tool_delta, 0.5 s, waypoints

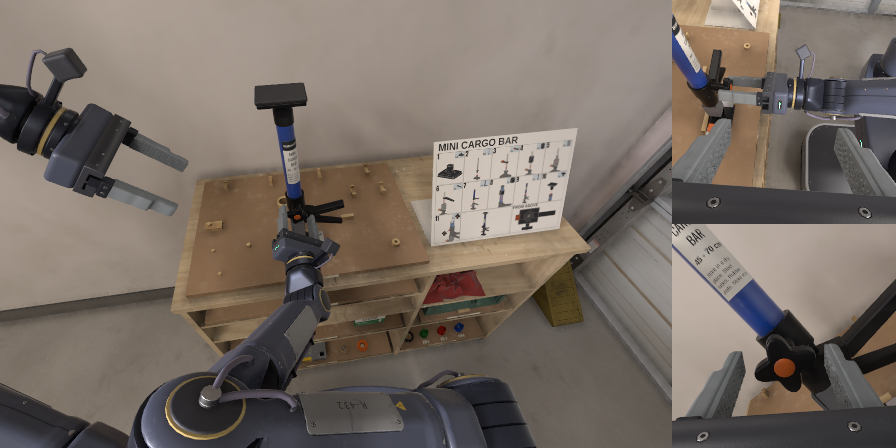R -88 512 460, -16 -1 99, 80 59 13, 64. L -234 289 323, 70 70 12, 16 0 -99, 84. Base. Camera 724, 0 76 65, 100 0 0

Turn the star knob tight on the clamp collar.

R500500499500500467453 L500500500500500500500
